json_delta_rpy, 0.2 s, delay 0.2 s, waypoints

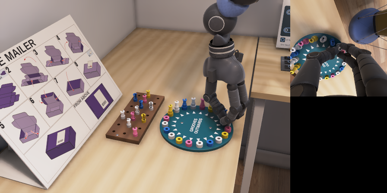R 540 -162 42, -14 3 -99, -88 46 14, 0, tips 0 -9 176, 15 11 178, -15 5 177. Base. Camera 477 541 538, 33 -78 -53, -93 -36 -5

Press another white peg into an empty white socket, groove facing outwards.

{"arm": {"position": {"x": 0.3, "y": 0.3, "z": 0.4}, "rotation": {"roll": -0.4, "pitch": 0.2, "yaw": -0.8}, "grip": 0.03, "thumb": {"thumb_x": 0.0, "thumb_y": -5.3, "thumb_z": 0.5}, "index": {"index_x": 0.0, "index_y": 5.6, "index_z": 0.5}, "middle": {"middle_x": 0.0, "middle_y": 5.2, "middle_z": -0.3}}, "base": {"forward": 0.2, "left": 0.0, "turn_left": 0.0}}
